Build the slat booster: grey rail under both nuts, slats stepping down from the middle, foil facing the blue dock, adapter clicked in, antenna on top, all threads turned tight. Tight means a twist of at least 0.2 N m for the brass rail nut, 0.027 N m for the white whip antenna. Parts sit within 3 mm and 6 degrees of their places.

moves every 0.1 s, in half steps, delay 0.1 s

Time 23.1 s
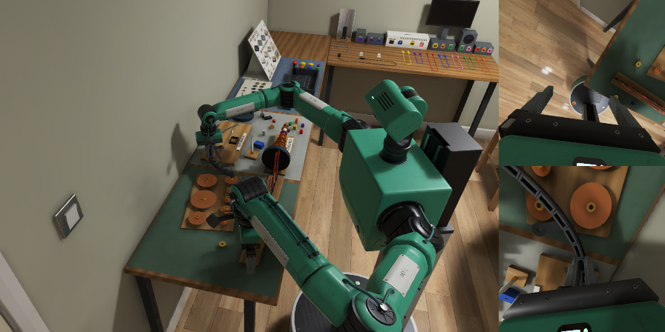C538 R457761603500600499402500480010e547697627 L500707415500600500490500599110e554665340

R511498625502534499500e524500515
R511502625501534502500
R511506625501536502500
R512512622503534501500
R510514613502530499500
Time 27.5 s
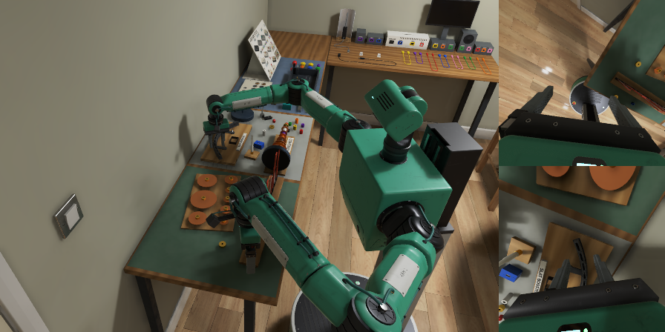C538 R463759609499600500408499460046e554697631 L500707415500600500490500599110e554665340

R516476369499444498500e466488482
R515474370499444498500e457488476
R516476372500444500500
R514476373498446501500
R514476373497446499500
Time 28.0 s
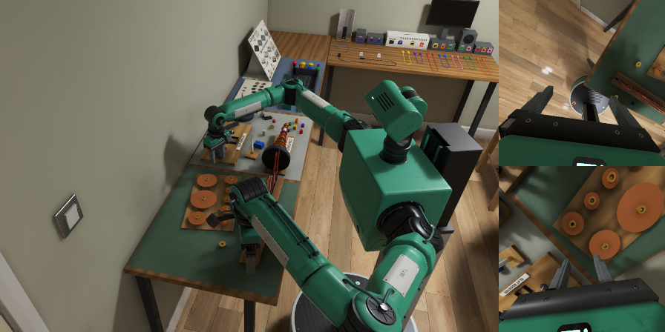C538 R467753574499600500441500419046e544694625 L500707415500600500490500599110e554665340

R514476373499444498500
R516476372500444500500
R516476372500446500500e436482444
R514476373500446500500
R513474376500444500500
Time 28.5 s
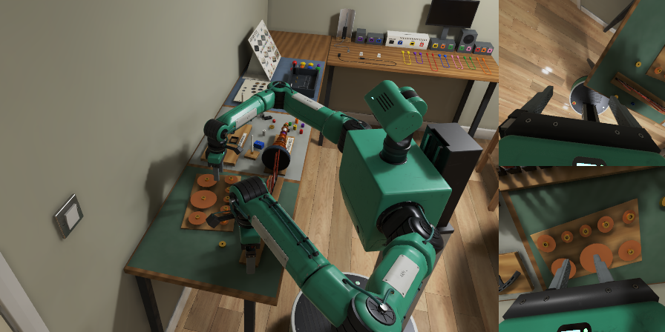C538 R470747540500600500489500401046e527690611 L500707415500600500490500599110e554665340

R515474375499444498500
R514476373499446498500
R514476373498446501500
R515476375498444501500e445486407
R515478375500444500500e448484397
